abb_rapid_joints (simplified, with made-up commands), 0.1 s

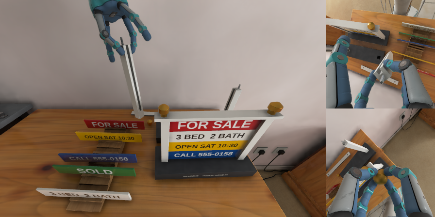R joints 59 53 -54 124 57 -88 -128, 456 -177 336, 44 11 -89, -81 -38 -44, 21, tips 0 -17 122, 17 0 123, 0 18 123, -17 0 123. L joints 55 71 -45 108 109 -85 40, 408 264 370, -11 -41 -90, -99 14 6, 18, tips 0 16 123, 76 0 122, 0 -15 123, -75 0 122. Torso joints 581. Base. Head 26 37. Camera 154 38 429, 72 35 -60, 44 -90 0
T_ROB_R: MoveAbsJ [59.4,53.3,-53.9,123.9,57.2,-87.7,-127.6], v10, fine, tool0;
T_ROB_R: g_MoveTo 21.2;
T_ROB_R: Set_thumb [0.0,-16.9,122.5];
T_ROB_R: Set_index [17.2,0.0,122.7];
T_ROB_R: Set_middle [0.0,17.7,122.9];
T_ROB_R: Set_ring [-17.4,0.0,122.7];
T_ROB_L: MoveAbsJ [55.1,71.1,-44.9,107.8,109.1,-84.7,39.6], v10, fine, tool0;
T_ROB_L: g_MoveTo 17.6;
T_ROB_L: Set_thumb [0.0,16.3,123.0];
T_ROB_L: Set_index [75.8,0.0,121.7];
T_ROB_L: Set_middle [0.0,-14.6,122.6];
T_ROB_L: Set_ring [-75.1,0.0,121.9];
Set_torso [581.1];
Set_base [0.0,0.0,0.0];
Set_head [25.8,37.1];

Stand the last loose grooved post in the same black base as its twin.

T_ROB_R: g_MoveTo 6.3;
T_ROB_R: Set_thumb [0.0,-6.8,117.4];
T_ROB_R: Set_index [2.2,-2.0,115.6];
T_ROB_R: Set_middle [0.0,1.0,114.4];
T_ROB_R: Set_ring [-2.4,-2.0,115.6];
T_ROB_L: MoveAbsJ [56.5,67.8,-47.0,106.9,103.5,-80.7,50.2], v200, fine, tool0;
T_ROB_L: g_MoveTo 3.0;
T_ROB_L: Set_thumb [0.0,4.4,117.0];
T_ROB_L: Set_index [76.2,0.0,121.5];
T_ROB_L: Set_middle [0.0,0.9,114.1];
T_ROB_L: Set_ring [-75.2,0.0,121.8];
